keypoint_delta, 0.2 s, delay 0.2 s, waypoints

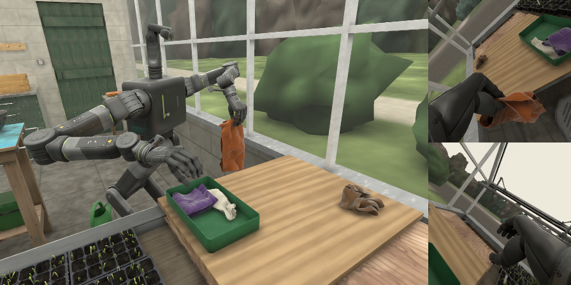R -77 349 641, 62 71 -32, 63 -70 -34, 50, tips 15 15 125, 21 79 125, 4 79 126, -12 80 122, -28 81 110. L 90 372 1214, -3 100 3, -55 -4 83, 0, tips 14 -38 125, 21 -51 126, 4 -48 126, -13 -47 122, -28 -49 109. Base. Camera 1379, -1 36 93, 100 4 0

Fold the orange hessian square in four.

R500500500498504502503497499t500500500i500500500m500500500r500500500l500500500 L499518500503500500503500500t501486495i500508496m501504498l500500500 B500500500
